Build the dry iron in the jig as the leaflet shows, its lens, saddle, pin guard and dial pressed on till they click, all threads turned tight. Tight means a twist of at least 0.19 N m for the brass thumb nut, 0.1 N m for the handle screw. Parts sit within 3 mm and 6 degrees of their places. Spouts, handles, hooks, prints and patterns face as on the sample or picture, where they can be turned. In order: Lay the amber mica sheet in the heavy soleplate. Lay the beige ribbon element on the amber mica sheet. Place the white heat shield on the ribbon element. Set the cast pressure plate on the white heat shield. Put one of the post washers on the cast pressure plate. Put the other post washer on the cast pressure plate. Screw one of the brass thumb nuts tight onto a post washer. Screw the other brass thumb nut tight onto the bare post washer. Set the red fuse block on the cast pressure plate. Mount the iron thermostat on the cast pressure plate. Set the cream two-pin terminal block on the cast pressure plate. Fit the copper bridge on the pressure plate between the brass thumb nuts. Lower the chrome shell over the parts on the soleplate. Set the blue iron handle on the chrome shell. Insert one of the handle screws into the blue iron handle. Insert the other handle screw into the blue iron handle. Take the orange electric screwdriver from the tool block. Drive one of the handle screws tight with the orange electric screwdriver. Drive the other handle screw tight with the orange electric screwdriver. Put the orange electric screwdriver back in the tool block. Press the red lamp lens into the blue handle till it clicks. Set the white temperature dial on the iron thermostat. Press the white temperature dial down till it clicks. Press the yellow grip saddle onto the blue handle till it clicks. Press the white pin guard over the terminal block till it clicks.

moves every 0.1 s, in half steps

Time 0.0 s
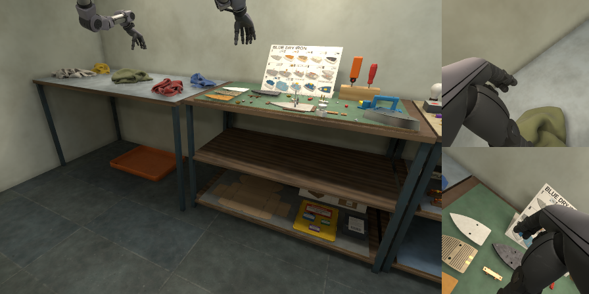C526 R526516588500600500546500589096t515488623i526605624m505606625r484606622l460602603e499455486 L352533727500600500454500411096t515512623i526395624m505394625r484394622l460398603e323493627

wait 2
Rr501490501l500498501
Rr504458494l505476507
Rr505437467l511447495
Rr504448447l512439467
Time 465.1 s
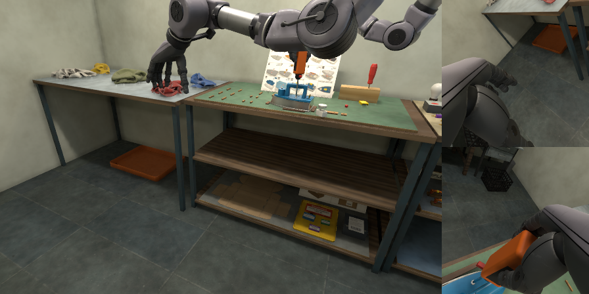C526 R591532546499600500401499486036t518521625i523572626m505572626r488564621l468563609e661505489 L466541438500600500570500428096t515512623i526395624m505394625r484394622l460398603e551501378

hold
hold
hold
hold
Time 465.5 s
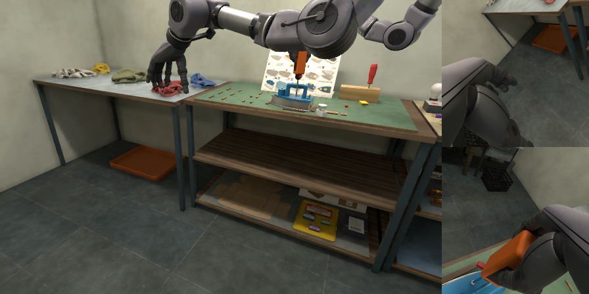C526 R591532546499600499401499486036t518521625i523572626m505572626r488564621l468563609e661505489 L466541438500600500570500428096t515512623i526395624m505394625r484394622l460398603e551501378

hold
hold
hold
hold
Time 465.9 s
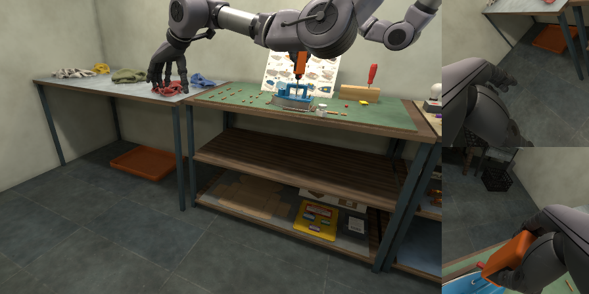C526 R591532546499600499401499486036t518521625i523572626m505572626r488564621l468563609e661505489 L466541438500600500570500428096t515512623i526395624m505394625r484394622l460398603e551501378

hold
hold
hold
hold
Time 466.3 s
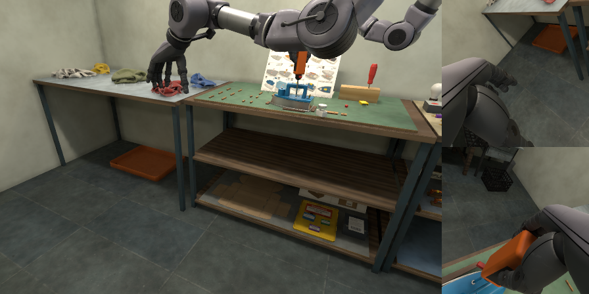C526 R591532546499600499401499486036t518521625i523572626m505572626r488564621l468563609e661505489 L466541438500600500570500428096t515512623i526395624m505394625r484394622l460398603e551501378

hold
hold
hold
hold
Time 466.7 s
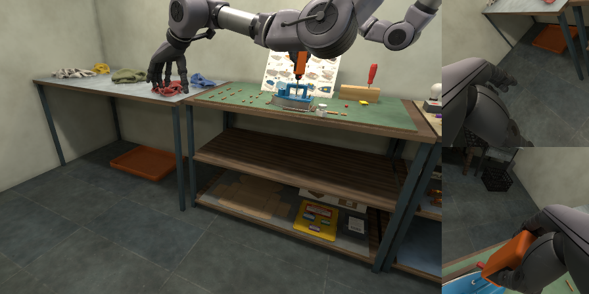C526 R592532546499600499401499486036t518521625i523572626m505572626r488564621l468563609e661505489 L466541438500600500570500428096t515512623i526395624m505394625r484394622l460398603e551501378

hold
hold
hold
hold
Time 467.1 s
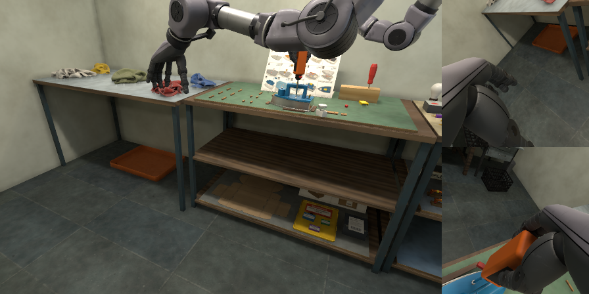C526 R592532546499600499401499486036t517521625i523572626m505572626r488564621l468563609e661505489 L466541438500600500570500428096t515512623i526395624m505394625r484394622l460398603e551501378

Rt504534489
hold
Ri498481495
Rt507534489
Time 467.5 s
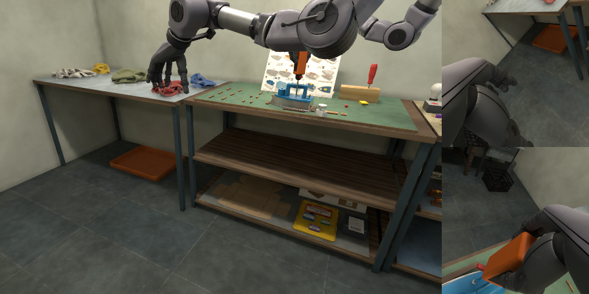C526 R592532546499600499401499485036t513520625i523570626m505573626r488564622l468563609e661505489 L466541438500600500570500428096t515512623i526395624m505394625r484394622l460398603e551501378

Rt509533490i499484496m500488496r500497499
Rt512532490i499486496
Rt514532491i499489497m500489497r500498499
Rt516530492i499490498m500490497
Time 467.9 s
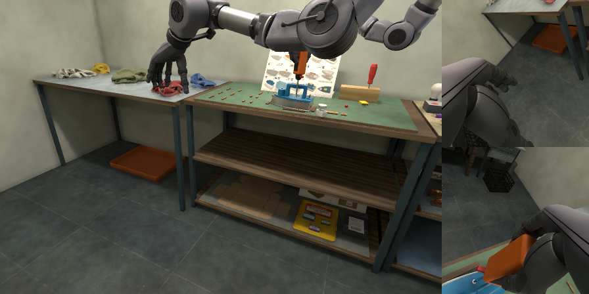C526 R592532546499600499401499484036t510519625i522568625m505572626r488564621l468563609e661505490 L466541438500600500570500428096t515512623i526395624m505394625r484394622l460398603e551501378

R499506498500496500500t516530492r500499500
R499504498500486500500t516530492
R499502498500480500500
R501500498500480500500
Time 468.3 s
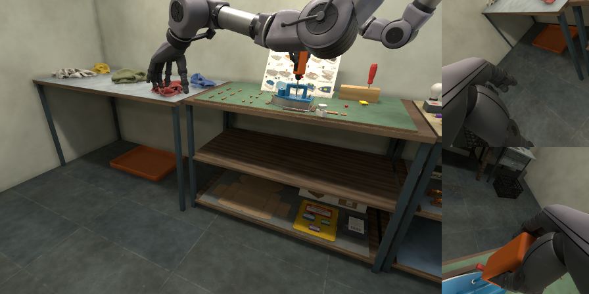C526 R592532546499600500404499472037t516520625i523570626m505572626r488564622l468563609e660504492 L466541438500600500570500428096t515512623i526395624m505394625r484394622l460398603e551501378

R499498496501486498500t512532490i499486496m500489497r500499500
R499494496501492498500t511533489i498484495r500499500
R497492495t509533489i498483495m500488496r500499500
R497490497502500499500t508534488i498482495r500498500
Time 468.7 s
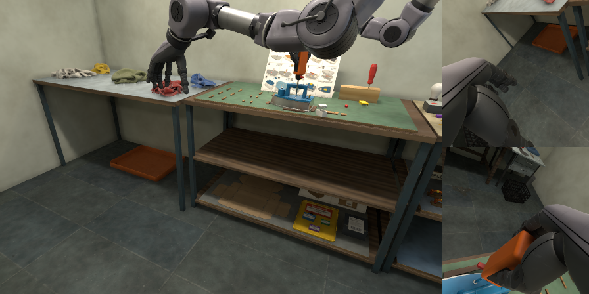C526 R592532545500600500406500465036t519521625i523572626m505572626r488563622l468563609e658503493 L466541438500600500570500428096t515512623i526395624m505394625r484394622l460398603e551501378

Rt508536487i498480495m500487496
R496488499
Rt507535488r499501500
R498488501t507532489i498482495m500488496
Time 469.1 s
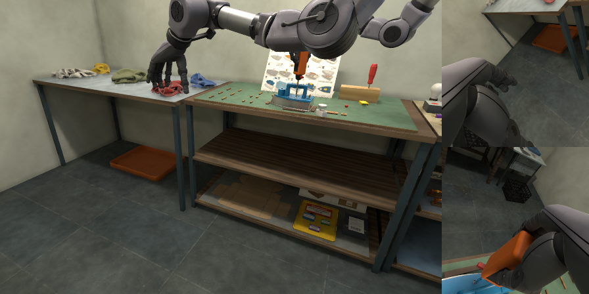C526 R592532544500600501406501465036t519521625i523572626m505572626r488562622l468563609e658503492 L466541438500600500570500428096t515512623i526395624m505394625r484394622l460398603e551501378

R499486504t507528492i498484496m500489497r499501500
R499486504t507525493i499486496m500490497
Rt505522494i499487497m500491497
R497484503t497519495i499488497m500492497r500498499
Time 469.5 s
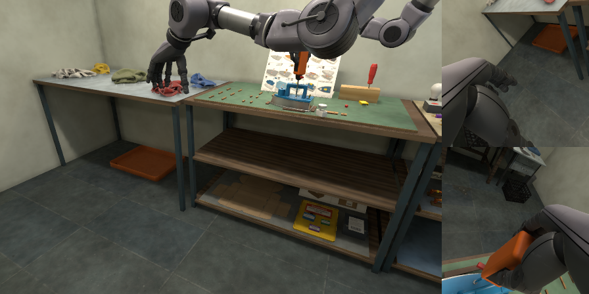C526 R592532544500600501406501465037t519520625i523572626m505573626r488563622l468563609e658503493 L466541438500600500570500428096t515512623i526395624m505394625r484394622l460398603e551501378

Rt497518496i499489497
Rt499520495i499488497
Rt501527493i499485496m500490497
Rt504539486i498479494m500487496r500497499
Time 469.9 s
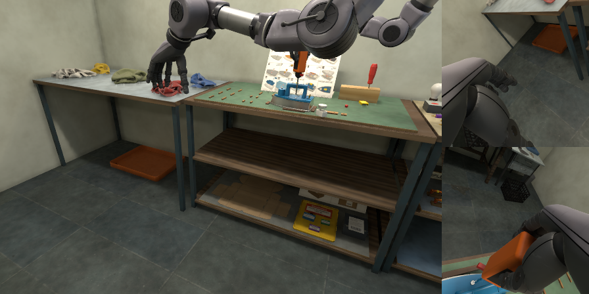C526 R591530545500600501406501466037t516520625i523571626m505572626r488562621l468563609e657502493 L466541438500600500570500428096t515512623i526395624m505394625r484394622l460398603e551501378

R502502499500502500500t505544482i498476492m500485495r500496499
hold
R502490501t505543483
R499470502t505541484i498477493
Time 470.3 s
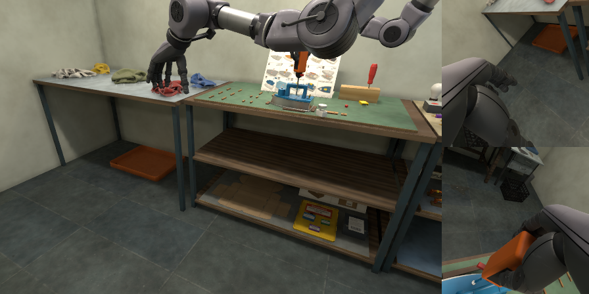C526 R592529545500600501406501466036t516521625i523571626m505572626r488562621l468563609e658503493 L466541438500600500570500428096t515512623i526395624m505394625r484394622l460398603e551501378

R499442502t504537487i498479494m500487496
R499416502500502500500t503530491i499483496m500489497r500498499
R518412511500506500500t503525493i499486496m500491497r500499500
R544428527500512500500t502521495i499488497m500492498
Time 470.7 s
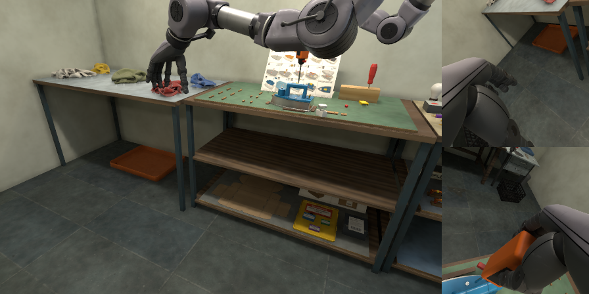C526 R594513546500600501405500469036t517521625i523572626m505573626r488562621l468563609e658500497 L465541438500600500570500428096t515512623i526395624m505394625r484394622l460398603e551501378

R572454540498518499500t502517496i499489497
R589478551498522499500t502522495i499486497m500491498
R595496553500524500500t503531490i498482495m500488496
R595500553500524500500t503540485i498477493m500486495r500498499
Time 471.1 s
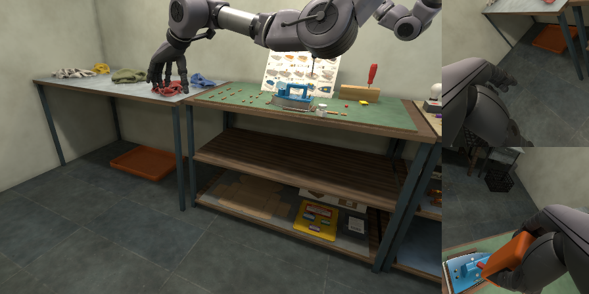C526 R612509556501600501401501485036t518521625i523572626m505572626r488562622l468563609e679496506 L466541438500600500570500428096t515512623i526395624m505394625r484394622l460398603e551501378

R596500555500526500500t504542484i498476493
R594498555499528502500t504543483i498475492m500485495
R594498555499528502500t504542483r500497499
R595498553500528500500t503539485i498477493m500486495
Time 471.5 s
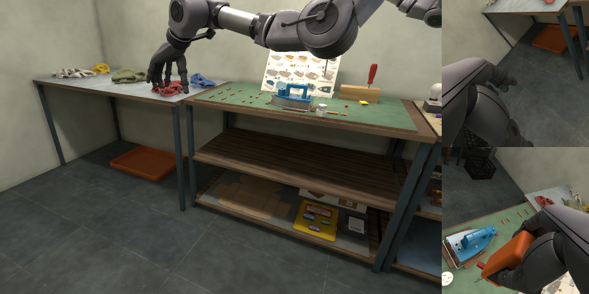C526 R630509566500600500400500502035t518521625i523572626m505572626r488562621l468563609e707485511 L466541438500600500570500428096t515512623i526395624m505394625r484394622l460398603e551501378

R594500555500528500500t503534488i498480494m500487496
R594500555500528500500t502531490i498482495m500488496r500498500
R594502555500528500500t502527492i499484496m500490497r500499500
R596508555500528500500t502526493
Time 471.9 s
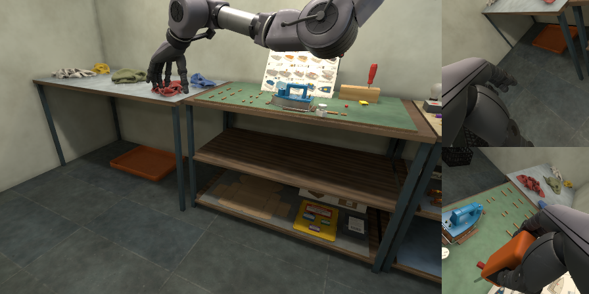C526 R653510578500600500403500525036t518521625i523572626m505572626r488562622l468563609e728464513 L466541438500600500570500428096t515512623i526395624m505394625r484394622l460398603e551501378

R593516552500526500500t501525493r500500499
R589524551502524501500t501524493i499485496
R583530549502522499500t502526493i499484496r500499500
R574534545501518498500t502531490i498481495m500489496r500499500
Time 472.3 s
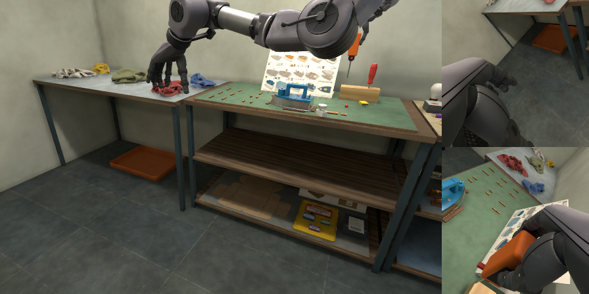C526 R669515588500600500408500540036t518521625i523572626m505572626r488562621l468563609e736446514 L466541438500600500570500428096t515512623i526395624m505394625r484394622l460398603e551501378

R561532534500514500500t503538487i498478494m500487496r500498500
R547526526500510500500t503539486r500497499
R536518521501506498500i498477493m500486495
R521510514500504500500t503537486i498478493
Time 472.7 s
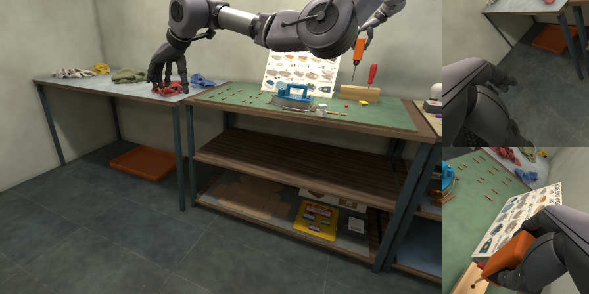C526 R681521594500600500412500547036t518521625i523572626m505572626r488562621l468563609e735450513 L466541438500600500570500428096t515512623i526395624m505394625r484394622l460398603e551501378

R510504507t503535488i498479494m500487496
R505500504t503533489i498480494m500488496r500498500
Rt502532490i498481495
R501498502t502530491i498482496m500489497r500499500
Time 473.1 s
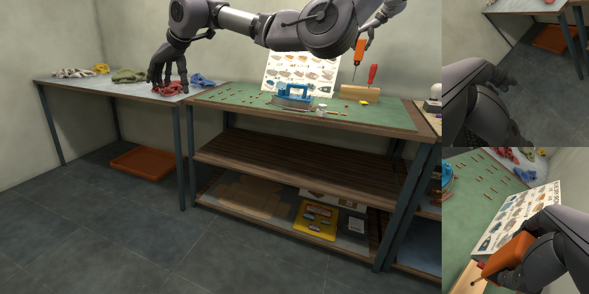C526 R682522594500600500412500548036t518521625i523572626m505572626r488562622l468563609e735451513 L466541438500600500570500428096t515512623i526395624m505394625r484394622l460398603e551501378

Rt502528492i499483496r500501500
Rt502527492m500490497
Rt502525493i499485496r500499500
R498504499t502523494m500490497
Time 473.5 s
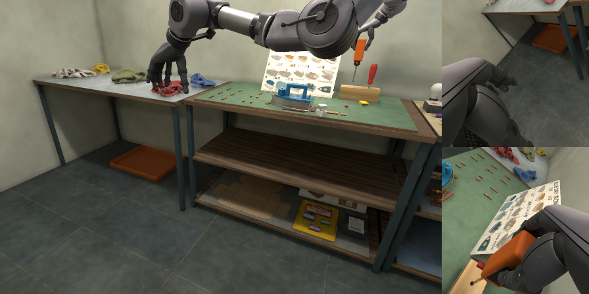C526 R682522595500600500412500548036t518521625i523572626m505572626r488562622l468563609e735452513 L466541438500600500570500428096t515512623i526395624m505394625r484394622l460398603e551501378

R498516499502496501500t502524494
R500528500502494501500t502527493i499483496m500489497
R500530500t502530491i498482495m500489496r500500499
R499524502501498498500t502532490i498481495
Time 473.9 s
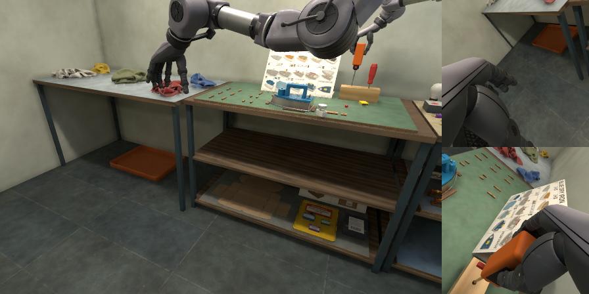C526 R682528594500600501411499545036t518521625i523572626m505572626r488562621l468563609e733458512 L466541438500600500570500428096t515512623i526395624m505394625r484394622l460398603e551501378

R499518502m500489496
R500512500t502533489m500488496r500498500
Ri498480494
hold
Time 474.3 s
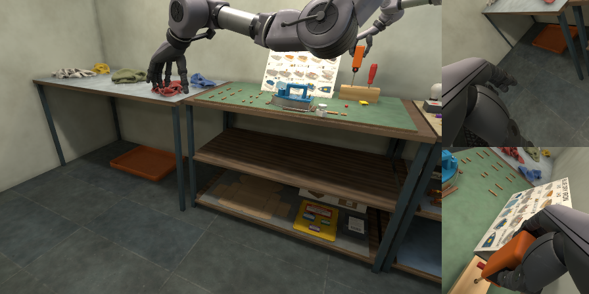C526 R682530594500600501411500545036t517521625i523572626m505572626r488562621l468563609e731462511 L466541438500600500570500428096t515512623i526395624m505394625r484394622l460398603e551501378

hold
R499512502
R499530502
R500544500t503532490i498481495r500499500
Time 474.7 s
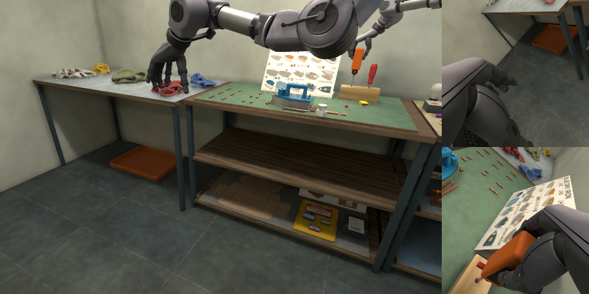C526 R682534595500600501411500545036t517521625i523572626m505572626r488562622l468563609e730465511 L466541438500600500570500428096t515512623i526395624m505394625r484394622l460398603e551501378

R500546500
R500538500500500500500
R499528502t503530491i498482496m500489497r500500499
R501518502
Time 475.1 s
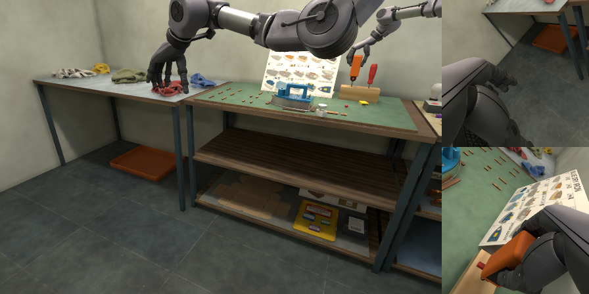C526 R682542594500600501411500545036t518521625i523572626m505572626r488562621l468563609e725473510 L466541438500600500570500428096t515512623i526395624m505394625r484394622l460398603e551501378

R500514500t502522495i499487497m500492498r500501500
Rt500507499i500495499m500497499r500500501
Rt500499500i500500499m500500499
Ri500501500m500501500l500501500
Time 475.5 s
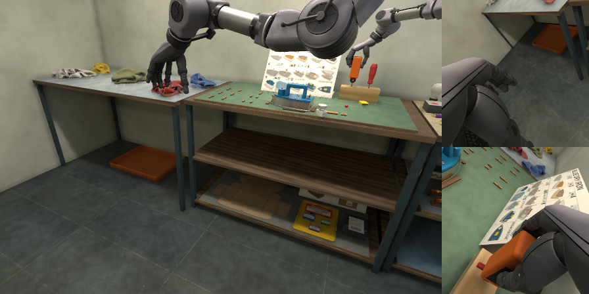C526 R682543594500600501411500545039t518519625i523573626m505573626r488562622l468563609e724474510 L466541438500600500570500428096t515512623i526395624m505394625r484394622l460398603e551501378

Rr500501500l500502500
Rt500500499i500501500m500501500r500502500
Rt500498500i500502500m500503500r500504500l499504500
Rt499494499i501506499m500506499r499510500l498509500
Rt498493500i501507499m500508499r499514499l497513500
